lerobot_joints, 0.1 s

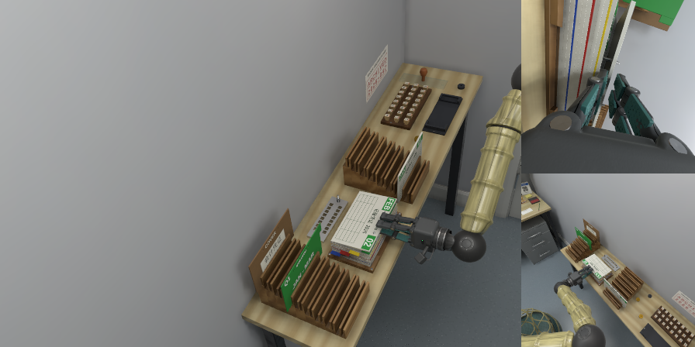R joints 113 41 46 135 -4 88 32, 726 -139 87, 100 0 -7, 7 0 100, 15. Torso joints 457. Base. Camera 367 791 1317, 46 -55 -70, -85 -49 -17
{"j1.pos": 113.5, "j2.pos": 40.7, "j3.pos": 45.7, "j4.pos": 135.2, "j5.pos": -4.0, "j6.pos": 87.7, "j7.pos": 32.4, "grip.pos": 13, "t1.pos": 457.1, "forward.pos": 0.0, "left.pos": 0.0, "turn_left.pos": 0.0}

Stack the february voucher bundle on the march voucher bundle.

{"j1.pos": 114.0, "j2.pos": 41.0, "j3.pos": 45.5, "j4.pos": 136.5, "j5.pos": -4.1, "j6.pos": 88.3, "j7.pos": 32.0, "grip.pos": 15, "t1.pos": 457.0, "forward.pos": 0.0, "left.pos": 0.0, "turn_left.pos": 0.0}
